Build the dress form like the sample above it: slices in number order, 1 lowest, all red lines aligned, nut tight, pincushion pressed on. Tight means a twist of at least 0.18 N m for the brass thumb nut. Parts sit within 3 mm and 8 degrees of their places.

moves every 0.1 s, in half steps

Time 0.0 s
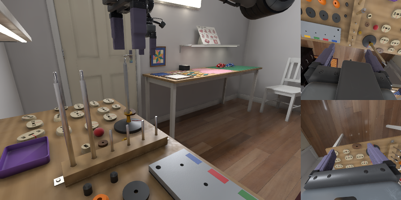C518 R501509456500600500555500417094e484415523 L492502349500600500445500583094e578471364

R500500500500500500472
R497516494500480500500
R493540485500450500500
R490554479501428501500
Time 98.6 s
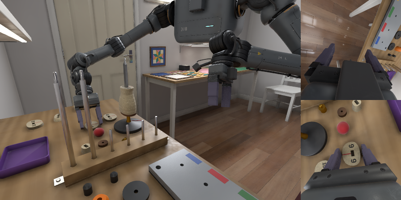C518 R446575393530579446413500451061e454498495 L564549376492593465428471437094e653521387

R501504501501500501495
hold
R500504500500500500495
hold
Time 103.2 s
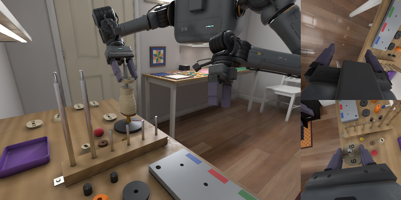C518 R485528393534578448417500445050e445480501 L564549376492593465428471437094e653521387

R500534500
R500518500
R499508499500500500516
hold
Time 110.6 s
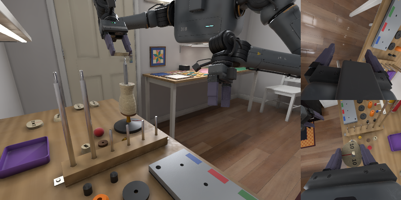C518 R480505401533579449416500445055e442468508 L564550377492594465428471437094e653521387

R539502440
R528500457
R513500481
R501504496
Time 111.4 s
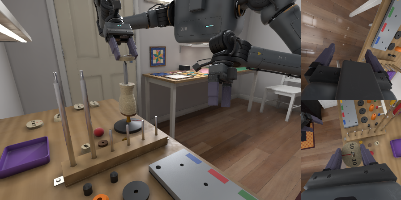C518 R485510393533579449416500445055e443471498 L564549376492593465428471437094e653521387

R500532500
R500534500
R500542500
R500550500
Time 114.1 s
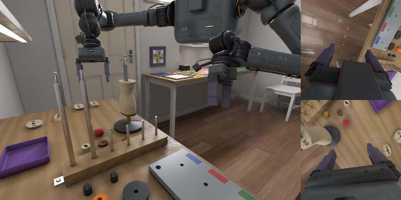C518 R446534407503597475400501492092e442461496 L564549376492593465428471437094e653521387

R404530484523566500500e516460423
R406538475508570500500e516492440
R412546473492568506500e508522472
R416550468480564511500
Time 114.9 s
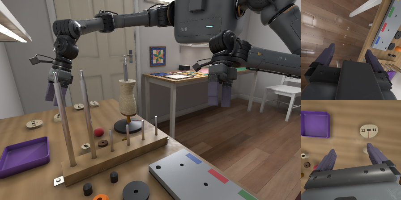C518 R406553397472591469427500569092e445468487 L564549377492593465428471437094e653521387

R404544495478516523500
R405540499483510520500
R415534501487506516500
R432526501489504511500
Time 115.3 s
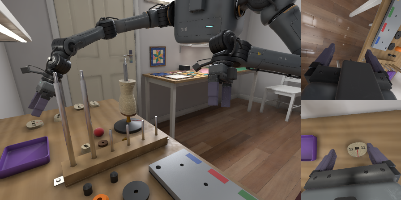C518 R385561397456581462434500575092e446475486 L564549377492593465428471437094e653521387

R463516500
hold
R500502500
hold
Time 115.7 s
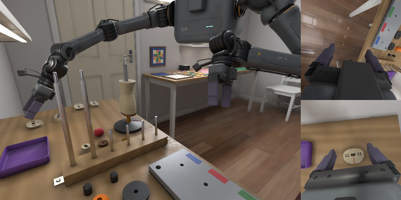C518 R380563397454579460435500576092e447477485 L564549376492593465428471437094e653521387

R500506500
R501528499
R501552499499502501500
R501554501
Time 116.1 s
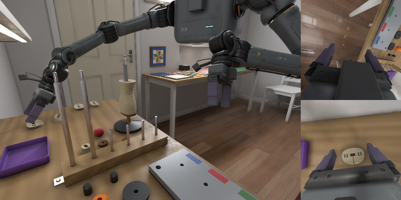C518 R380569397453579460435500576092e449481482 L564549376492593465428471437094e653521387

R501542501500502500495
R499524501
R500514500
hold
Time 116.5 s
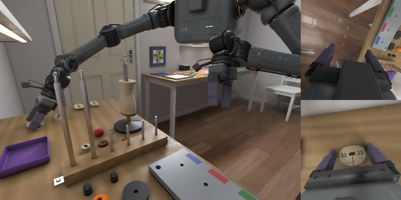C518 R380575398452579461436500577089e452485480 L564549376492593465428471437094e653521387

R500506500500498500495
R501506499
R500506500500500500495
hold
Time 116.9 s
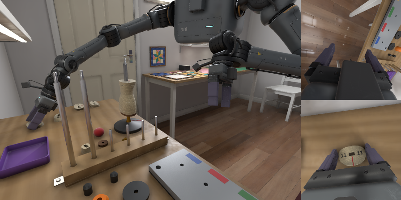C518 R380575397453579460436500577080e451485480 L564549376492593465428471437094e653521387

R500506500500500500495
hold
R501506501500500500495
hold
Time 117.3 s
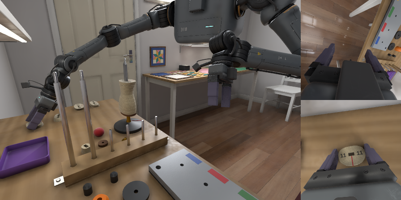C518 R380575397452578460436500577077e452485480 L564549376492593465428471437094e653521387

hold
R511470500
R525434500
R548424497
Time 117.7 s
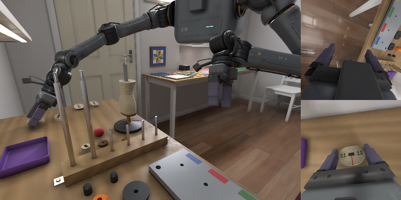C518 R383568397452578460436500577077e448480485 L564549376492593465428471437094e653521387

R576436494500500497500e476458550
R590440494e482462541
R590440496499500499500e485464535
R586436501e489474528
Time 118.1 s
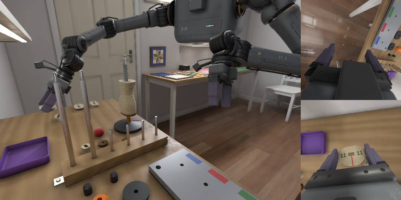C518 R401554396453578460436501577077e444472494 L564549376492593465428471437094e653521387

R583434503500502500500e492476520
R583432503
R583430503500502500500
R579428505
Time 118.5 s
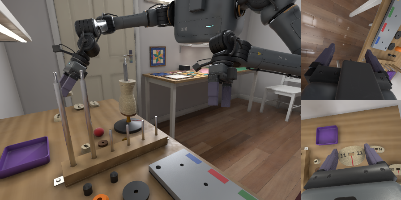C518 R420539397452578460437501578077e442467498 L564549376492593465428471437094e653521387

R578428506501502501500
R579430508
R582430508500504500500e505450463
R582432508500504500500e505424452
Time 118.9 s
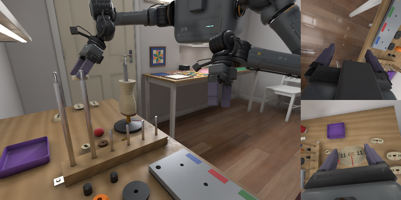C518 R437524399451578460438501578077e442460493 L564549376492593465428471437094e653521387

R584432509501504501500e515406448
R586436509e525396443
R591440508503504500500e539384437
R593448508503506500500e556380432
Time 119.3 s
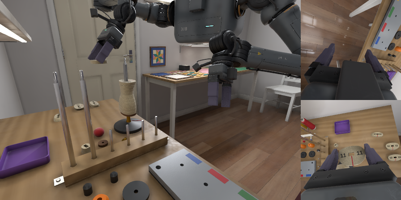C518 R456510400450577461440501580077e448437481 L564549376492593465428471437094e653521387

R596454505e570382434
R599470502501506499500e583396433
R602486499503506497500e594410430
R590502496501504499500e596430434
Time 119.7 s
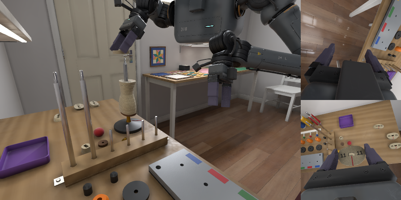C518 R478503401449578464443500582077e465414466 L564549376492593465428471437094e653521387

R572512492501504499500e586450447
R545512494e561470467
R520506497e534484486
R507502499500500500500e520488494
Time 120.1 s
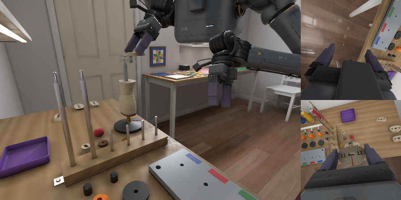C518 R489505400448578466445500583077e479407458 L564549376492593465428471437094e653521387

Re516488498
hold
R500502500
hold
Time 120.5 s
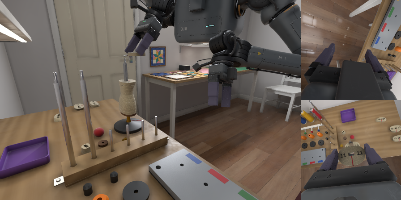C518 R489506399448578466445500583077e481405458 L564549376492593465428471437094e653521387

R500500500
hold
hold
R476500485e501494507
R454500469e492498511
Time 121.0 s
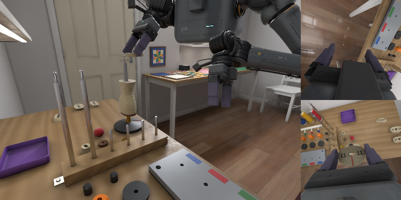C518 R486506397448578466445500583077e481405458 L564549377492593465428471437094e653521387

R454498469e485506510
R469500478
R486502489500500500500
R497504497
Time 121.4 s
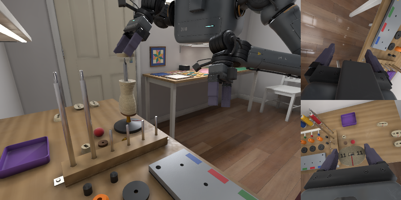C518 R480506393448578466445500583077e478406460 L564549376492593465428471437094e653521387

R500512500
R500520500
R500528500
R500532500
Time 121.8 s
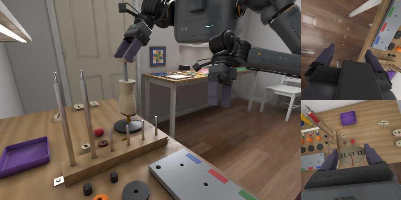C518 R480511393448578466445500583077e478408458 L564549376492593465428471437094e653521387

R500534500
R501540501
R500548500
R500554500e503530475
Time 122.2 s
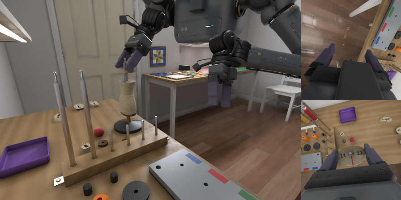C518 R480521393448578466445500583077e478414453 L564549376492593465428471437094e653521387

R500546500
R500536500
R500522500
R500510500500500500515
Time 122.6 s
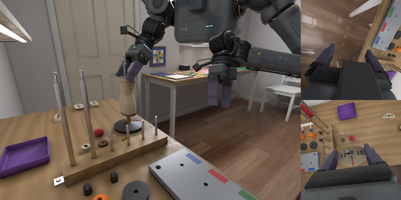C518 R480527393448578466445500583077e478419449 L564549376492593465428471437094e653521387

hold
hold
hold
hold
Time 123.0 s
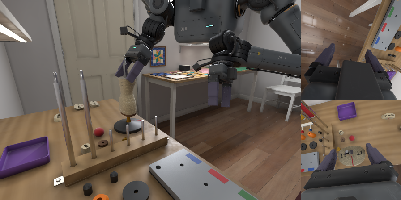C518 R480528393448578466445500583092e478419449 L564549376492593465428471437094e653521387

hold
hold
hold
R533492524
R560482548501498499495
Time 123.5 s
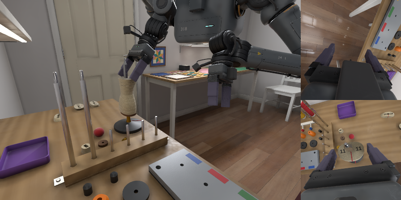C518 R483527395448578466445500583092e479419449 L563549376492593465428471437094e653521387

R536478563510486490500
R489478571518472481500e419462603
R444482571520462480500e390474647
R420490564517456483495e387498669
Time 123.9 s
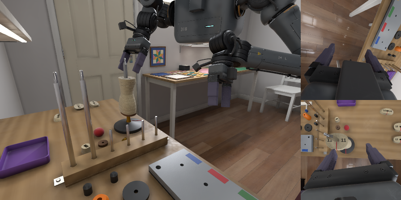C518 R480522412466588466427498568085e466412468 L563549377492593465428470437094e653521387

R413500555513456487495e405520668
R410508546507456493495e421548661
R404516540503456497495e431582659
R401522541500458500495e448606650
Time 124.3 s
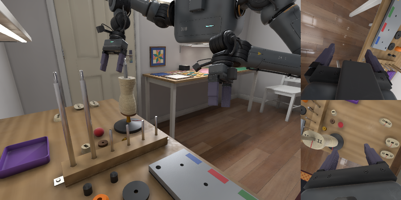C518 R460524422482591462409499541075e447423504 L564549376492593465428471437094e653521387

R403528539496458501495e469610643
R406534536492458503495e490600622
R408540536490458504495e504588605
R410542538486458503495e512572582
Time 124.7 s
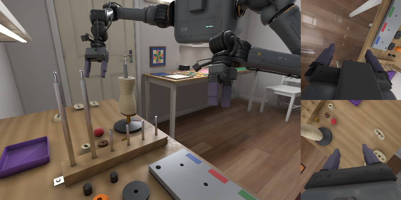C518 R439532430495588453401500510065e444445531 L564549376492593465428471437094e653521387

R413548538484458502500
R418554538483456500500
R427560537480456497500
R432564540479458496500
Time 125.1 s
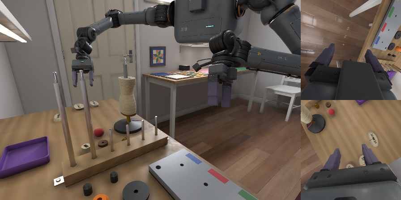C518 R422545439514581442403500478065e446453539 L564549376492593465428471437094e653521387

R438570543477458495500
R445570544477460492500
R457566541480464492500
R468556536483470492500
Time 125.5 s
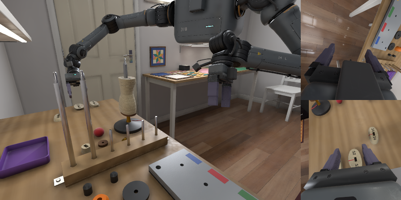C518 R410560448536569438413500450065e443462528 L564549376492593465428471437094e653521387

R483532520491484494500
R494510506
R497500500500500500500
hold
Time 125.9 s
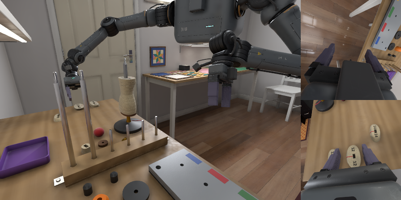C518 R409563450540567438416500446065e442466523 L564549376492593465428471437094e653521387

R500498500
R500504500
R500528500500502500500
R499550499
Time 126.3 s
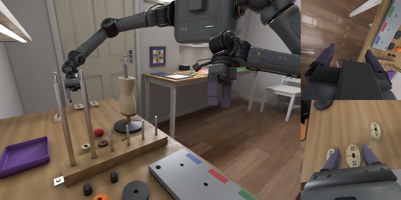C518 R409567450540567437415500447065e442468523 L564549377492593465428471437094e653521387

R500554500500502500500
R500542500499502501495
R499526501
R499512501
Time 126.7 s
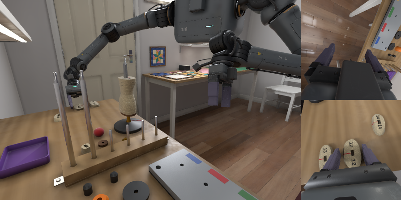C518 R409574450539567437415500447063e443475519 L564549377492593465428471437094e653521387

R500504500
R499504499500502500495
hold
R500504500501500501495
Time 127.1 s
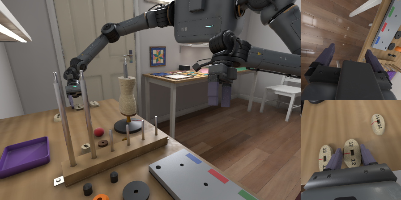C518 R409574450539566436415500448054e444476519 L564549376492593465428471437094e653521387

hold
R501504499501500501495
hold
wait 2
R510464496
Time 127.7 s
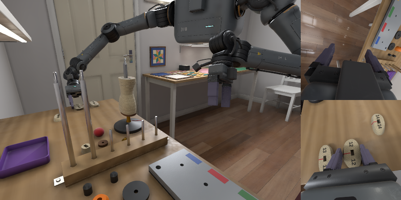C518 R409574450539567437415500448054e443476519 L564549377492593465428471437094e653521387

R520426489
R538416476
R560424461
R573430454499498499500
